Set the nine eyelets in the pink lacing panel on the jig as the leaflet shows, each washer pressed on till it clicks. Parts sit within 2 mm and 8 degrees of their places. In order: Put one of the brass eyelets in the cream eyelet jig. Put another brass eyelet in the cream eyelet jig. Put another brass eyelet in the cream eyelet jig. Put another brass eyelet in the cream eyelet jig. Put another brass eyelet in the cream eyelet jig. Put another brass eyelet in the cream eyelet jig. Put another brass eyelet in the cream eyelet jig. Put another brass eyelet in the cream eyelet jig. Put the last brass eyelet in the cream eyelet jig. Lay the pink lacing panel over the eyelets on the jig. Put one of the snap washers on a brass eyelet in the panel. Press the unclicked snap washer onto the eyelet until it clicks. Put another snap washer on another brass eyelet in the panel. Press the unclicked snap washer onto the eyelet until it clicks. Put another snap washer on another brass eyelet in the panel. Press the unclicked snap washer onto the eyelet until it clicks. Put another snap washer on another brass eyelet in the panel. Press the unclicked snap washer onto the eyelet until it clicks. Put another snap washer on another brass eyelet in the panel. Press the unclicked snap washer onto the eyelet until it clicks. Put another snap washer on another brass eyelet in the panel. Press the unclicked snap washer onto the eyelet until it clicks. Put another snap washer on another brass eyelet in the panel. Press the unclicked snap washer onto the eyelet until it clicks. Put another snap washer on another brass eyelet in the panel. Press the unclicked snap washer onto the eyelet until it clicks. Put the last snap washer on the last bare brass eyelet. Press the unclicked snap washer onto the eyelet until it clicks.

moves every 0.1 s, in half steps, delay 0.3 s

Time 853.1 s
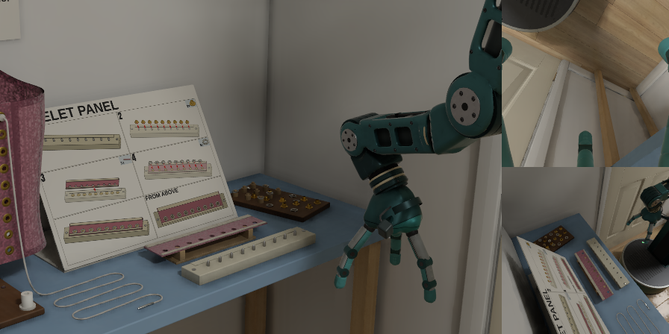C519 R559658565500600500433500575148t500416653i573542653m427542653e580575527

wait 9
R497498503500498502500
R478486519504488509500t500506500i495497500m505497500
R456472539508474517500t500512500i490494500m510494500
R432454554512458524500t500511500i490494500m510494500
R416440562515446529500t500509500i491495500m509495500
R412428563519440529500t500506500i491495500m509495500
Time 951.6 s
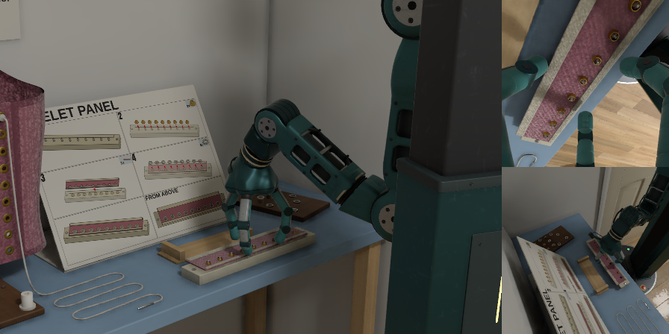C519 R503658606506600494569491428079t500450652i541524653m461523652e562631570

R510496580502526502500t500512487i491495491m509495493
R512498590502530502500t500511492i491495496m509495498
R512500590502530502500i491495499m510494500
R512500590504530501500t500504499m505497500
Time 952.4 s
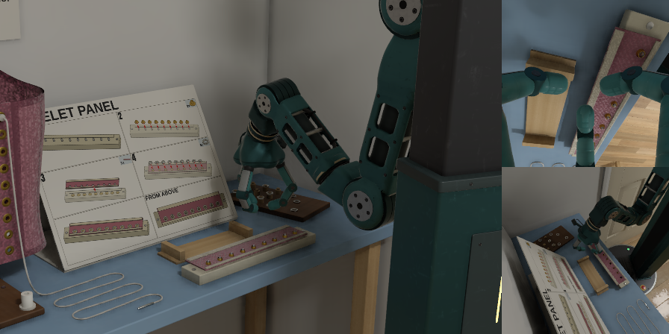C519 R507654635503600494542494409031t500473637i520511637m482511637e551629582

R512500590504528501500t500504500
R512500590504530501500t500501499i498499499m502499498
R512498590504530501500t500502498i495497497m505497497
R512500590504530501500t500501500i500500499m499500500
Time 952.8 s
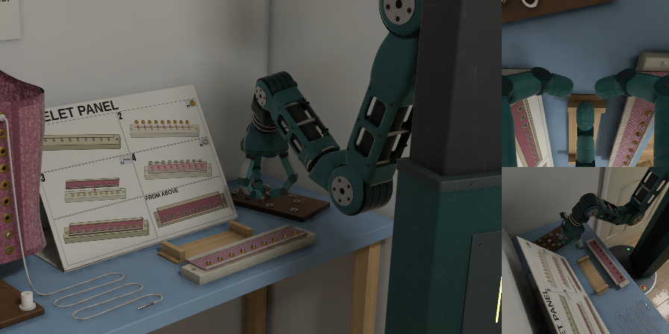C519 R509654654502600495522495403022t500479637i516509637m484509637e547625593

R511504586504528501500i501501501
R512512577506526499500
R509518566506524499500
R506522544504518499500
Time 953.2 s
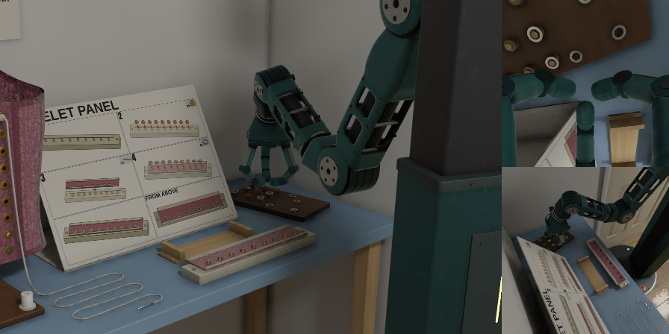C519 R512654672500600497500497400017t500481636i514508635m486508635e543620605

R503524524502512502500
R502522508
R500514502502502500500
hold
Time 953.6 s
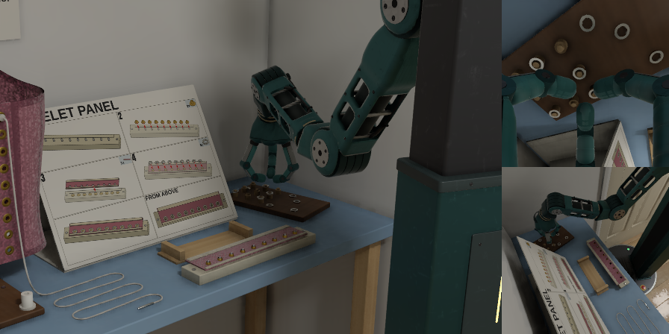C519 R513658684500600499485499401020t500481636i516509637m484509636e541616611

hold
hold
R498510500
R498520498
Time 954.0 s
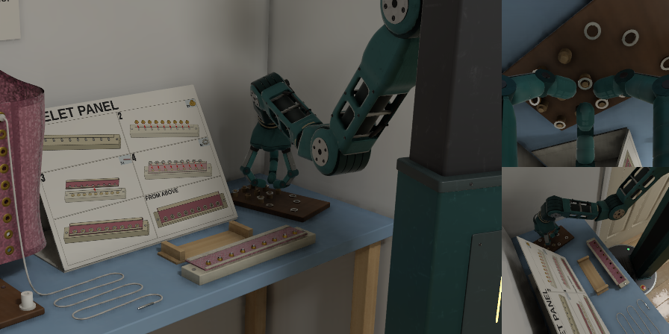C519 R513661685500600500484500401020t500481636i516509637m484509636e541616611

R500524498
R500518500
R500510500
hold
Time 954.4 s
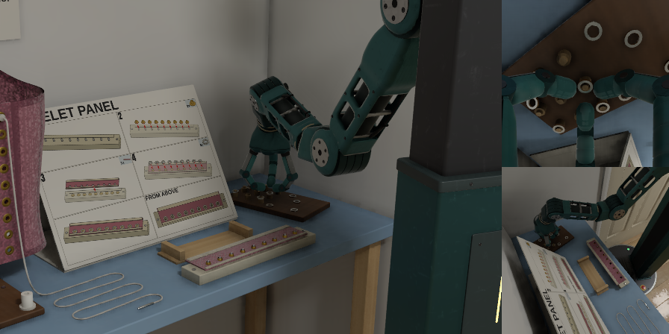C519 R513664685500600500484500401020t500481636i516509637m484509636e541617610

hold
Rt500503500i498499500m502499500
Rt500505500i496497500m504498500
Rt500505500m504497500
Rt500504500i495497500m504497500
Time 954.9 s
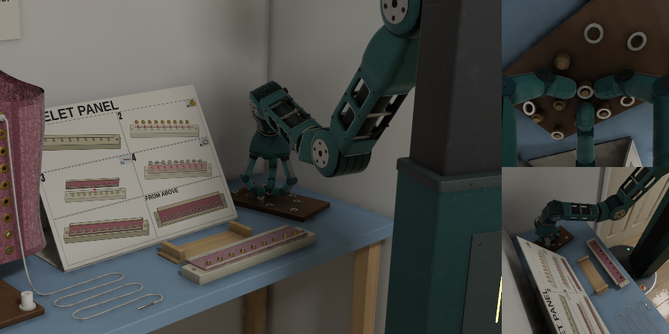C519 R513665685500600500484500401020t500482636i515509637m484509637e541617610

Rt500504500i495497500m504497500
Rt500499500i499500500m504497500
Rt500501498i497498497m503499497
Rt500503497i494497495m505497495
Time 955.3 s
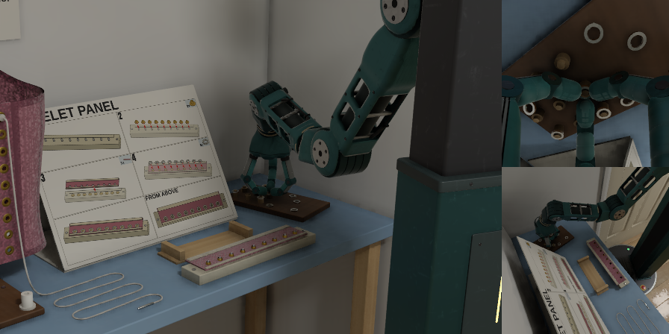C519 R513665685500600500484500401010t500487637i511507637m488507637e541617610

R500498500t500505497i494496495m505497495
R502482498m505497496
R502466489500502500500
R507454459500504500500
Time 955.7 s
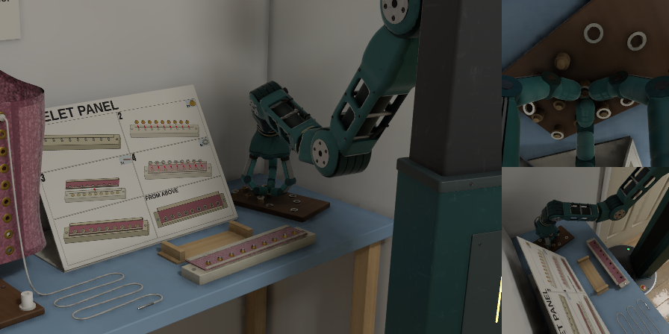C519 R513665685500600500484500401010t500486637i511507637m489506636e541617610

R512456426500506500500
R516470400498506500500i493496495
R519486387498506500500t500506496i492495494m506496495
R520496383498508500500m507496495
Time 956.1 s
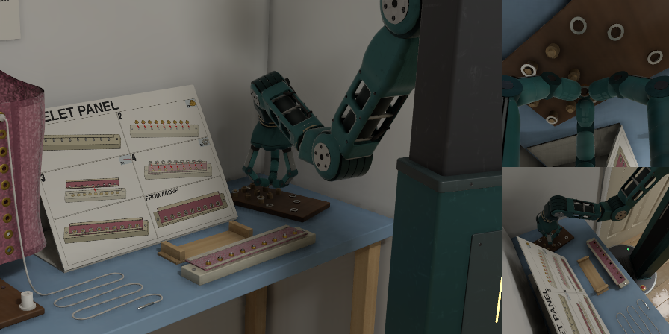C519 R514657677500600501481501402010t500486637i511507637m489506636e543620605

R520500383498508498500
R520502383498506498500
R520504383498506498500i492494494
R518506389498508500500
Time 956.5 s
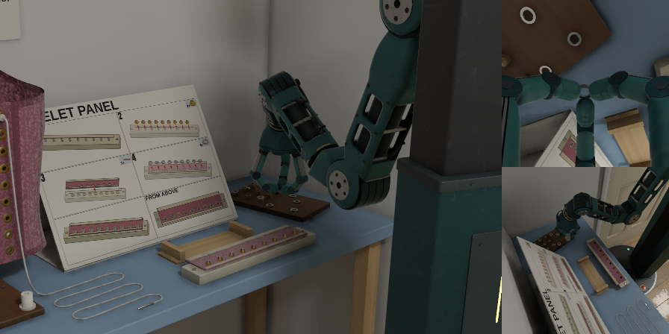C519 R519655654500600501476501403010t500486637i511507637m489506636e549627589

R517510402498506500500
R513516429498504500500
R507520457498504498500
R502518483i493495494m505496496
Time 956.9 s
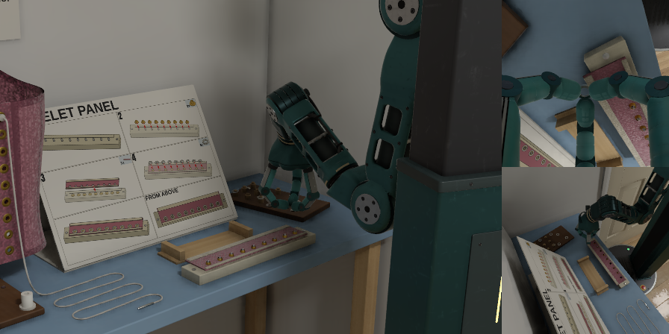C519 R522656631499600501472501404010t500486637i511507637m489506636e559631574

R501512496t500505497i494495495m504497497
R500506500i494495495m504497497
Ri494495496m504497497
Ri494495495m504497497
